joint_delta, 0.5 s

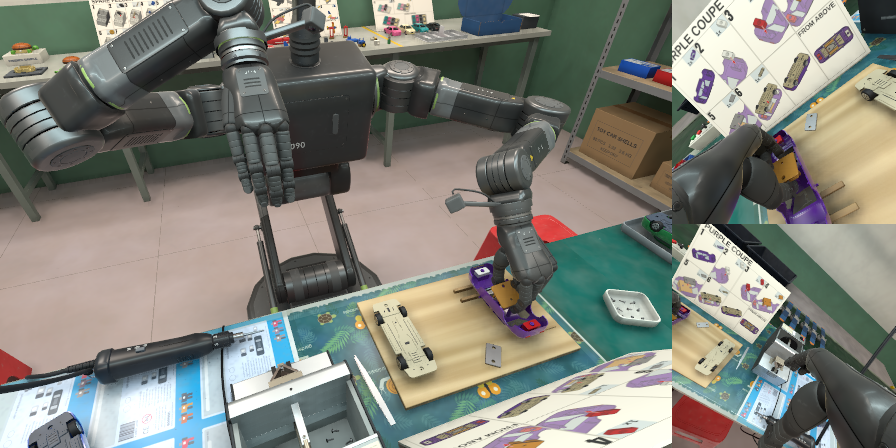R joints 121 39 -63 117 -97 109 -107, 449 -132 1052, 0 0 -100, 100 0 0, 96, tips 15 -12 123, 21 106 124, 4 106 125, -13 107 122, -28 104 102. L joints 89 54 -77 110 52 -74 60, 571 227 795, 0 0 -100, -100 -2 0, 16, tips 15 -25 124, 15 -67 125, 7 -44 67, -10 -42 60, -22 -40 54. Torso joints 149. Base. Camera 907 -180 1312, -76 22 -61, 29 96 -2

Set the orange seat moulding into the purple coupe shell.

R499500500501500500500500 L535494500503528476498484t500496499i501504499m500500501r500500499l501500499 B500500500
